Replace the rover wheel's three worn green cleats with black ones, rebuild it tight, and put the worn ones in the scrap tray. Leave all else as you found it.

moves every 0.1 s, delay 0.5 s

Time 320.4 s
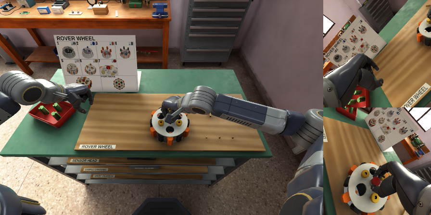C552 R509633343500600500439500579020t517529624i524563625m506564625r490543556l478541551e600582297 L426615344500600500473500404016t515475624i515431626m506457574r490460566l479461559e373567255 E500552

hold
R501498498t500512497
hold
R500498499t501512497
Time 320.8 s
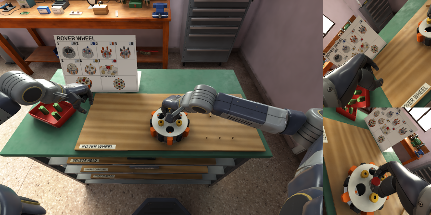C552 R509632343500600500439500579021t517528624i524563625m506564624r490544555l478542550e600582297 L426615344500600500473500404016t515475624i515431626m506457574r490460566l479461559e373567255 E500552

hold
hold
R501500499
hold
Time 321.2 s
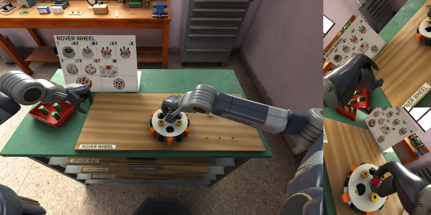C552 R509631343500600500439500579021t517528624i524564625m506564624r490544555l478542550e601581297 L426615344500600500473500404016t515475624i515431626m506457574r490460566l479461559e373567255 E500552

hold
R501500499
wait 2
R501498499
R501496499
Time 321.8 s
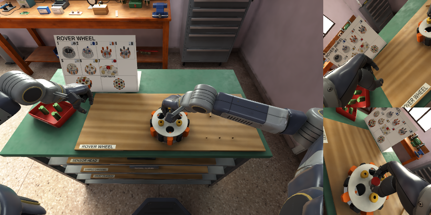C552 R509631343500600500439500579021t518528624i524564625m506564624r490544555l478542550e601581297 L426615344500600500473500404016t515475624i515431626m506457574r490460566l479461559e373567255 E500552

R501495499
R501496499
hold
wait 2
R500500499t501517495i499492498m499490496r500499501l500499501
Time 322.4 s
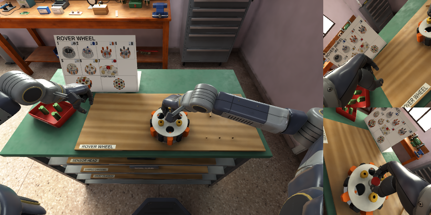C552 R509630343500600500439500579021t518528624i524564625m506564624r490544555l478542550e601581297 L426615344500600500473500404016t515475624i515431626m506457574r490460566l479461559e373567255 E500552

R499502499t502522493i498490497m499488495
R499503499t502523493i498489497m499487495
R500504499m500488495
R501504499t500522493r500501499
R501504499
R501504499
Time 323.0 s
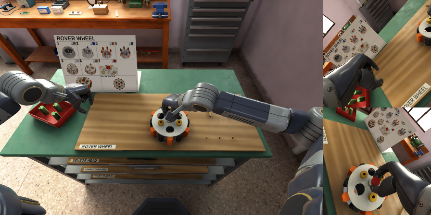C552 R509630343500600500439500579021t518528624i524564625m506564624r490543556l478542550e601581297 L426615344500600500473500404016t515475624i515431626m506457574r490460566l479461559e373567255 E500552

R500504499
R500504499
R501504499t498522493
R501505498t498524492i498489496m500488495
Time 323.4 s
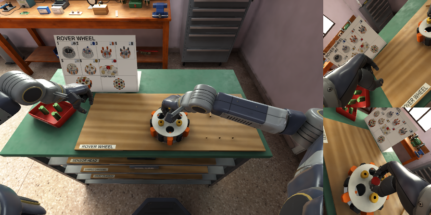C552 R509632343500600500439500579020t520528624i524563626m505562624r490543556l478541551e600582297 L426615344500600500473500404016t515475624i515431626m506457574r490460566l479461559e373567255 E500552

R501507498t498527490i498487495m500487494
R501508498t499530489i498486495m500486494e499500501
Rt499532488
hold
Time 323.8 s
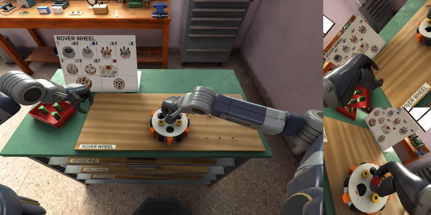C552 R509633343500600500439500579019t520528624i524563626m505562624r490543556l478541551e600583297 L426615344500600500473500404016t515475624i515431626m506457574r490460566l479461559e373567255 E500552

hold
Rt500537484i497485494m500484493
R502509498t500538483
R502511498i497484494
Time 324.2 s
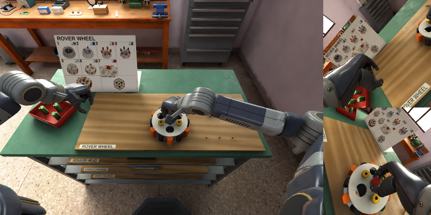C552 R509634344499600501439499579019t520528624i524562625m505561622r490543556l478541551e600583297 L426615345500600500473500404016t515475624i515431626m506457574r490460566l479461559e373567255 E500552

R503512498t501539482i498483493m502486495
R503513498
hold
R500500500500500500500
R500499499
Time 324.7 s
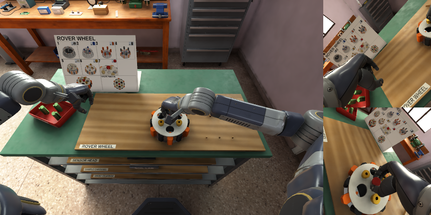C552 R508634344499600501439498579018t519528625i523561624m503561622r490543556l478541551e600583298 L426615345500600500473500404016t515475624i515431626m506457574r490460566l479461559e373567256 E500552

hold
Rt502538482i496484494m499482492
hold
hold
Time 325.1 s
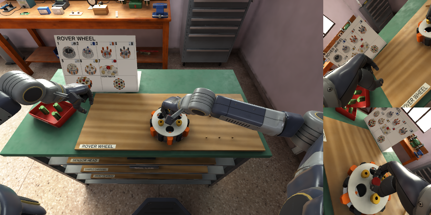C552 R509634344499600502439498579018t519528625i525560624m506561621r490543556l478541551e600583297 L426615345500600500473500404016t515475624i515431626m506457574r490460566l479461559e373567256 E500552

R500497499t503534485i496485494m498483492
R500494499t502529488i496487495m498485493
R500494499t502524492i497490497m499487495
R501495499t500515496i498493498m500491497l500501499
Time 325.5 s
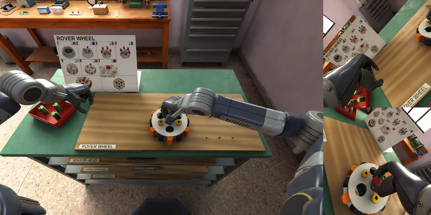C552 R509634344499600502439498579018t518529624i525561625m507564624r490543556l478541551e600583297 L426614344500600500473500404016t515475624i515431626m506457574r490460566l479461559e373567255 E500552

Rt500514496m500491496
Rt499513496
Ri499493498l501500500
Rt499513497i499494498m501492497
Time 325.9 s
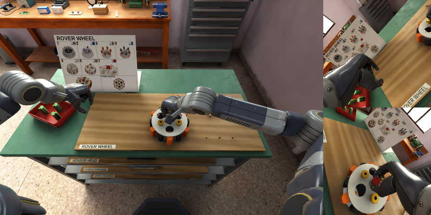C552 R508632344499600502439498579019t518529624i524563625m505564624r490543556l478541551e600583297 L426614344500600500473500404016t515475624i515431626m506457574r490460566l479461559e373567255 E500552

hold
R500499499t499513497
R500498499i499496499
Rt500513497
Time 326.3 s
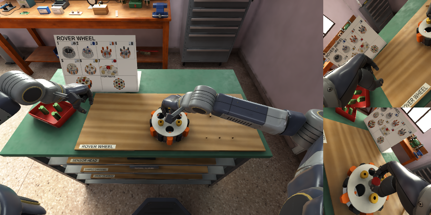C552 R509632344499600502439498579020t519528624i524563625m505563624r490543555l478542550e600582297 L426614344500600500473500404016t515475624i515431626m506457574r490460566l479461559e373567255 E500552

hold
hold
R501497499
R501496499
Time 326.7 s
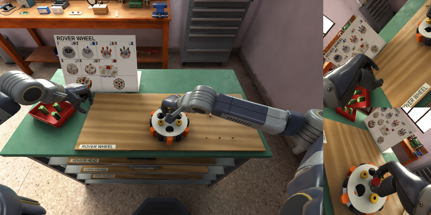C552 R508631344499600502439498579020t518527625i524562625m506563624r490543555l478542550e600582297 L426614344500600500473500404016t515475624i515431626m506457574r490460566l479461559e373567255 E500552

R501496499
R500496499
hold
hold
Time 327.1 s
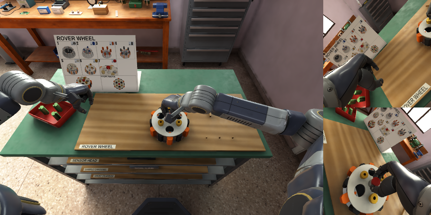C552 R508631344499600501439498579021t519527625i524563625m506563624r490543555l478542550e600582297 L426614344500600500473500404016t515475624i515431626m506457574r490460566l479461559e373567255 E500552

R501499499
hold
hold
hold
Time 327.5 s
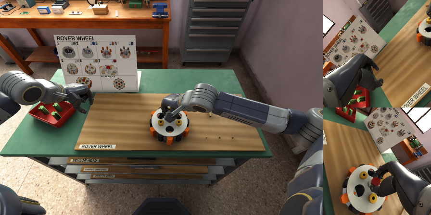C552 R508630344499600502439498579021t519527625i524563625m506563624r490543555l478542550e601581297 L426614344500600500473500404016t515475624i515431626m506457574r490460566l479461559e373567255 E500552

R501500499t500518495i499493498m499489495r500500501l500499501
R501502499499500499500t501523493i498491497m499487494
R501503498
R500502497
R500502498r500500499
R501503499
R501504499
R501504499
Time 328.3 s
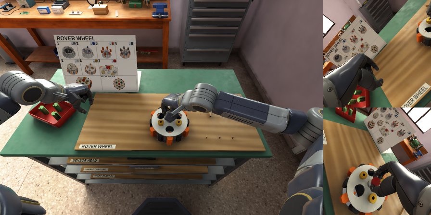C552 R509630344500600501439499579020t519528625i524562625m506562624r490543556l478541551e600581298 L426614344500600500473500404016t515475624i515431626m506457574r490460566l479461559e373567255 E500552

R500504499
R500505499
R500505498t498522493i499491497e501499500
R501504498
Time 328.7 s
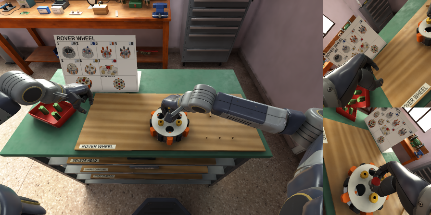C552 R509631343500600501439499579019t520528625i523562625m505562624r490543556l478541551e600582298 L426614344500600500473500404016t515475624i515431626m506457574r490460566l479461559e373567255 E500552

R501506498t499525492i499489497m500486494
R501507498t499528490i498488496m500485493
R502508498t500532488i498488496m500484493
hold
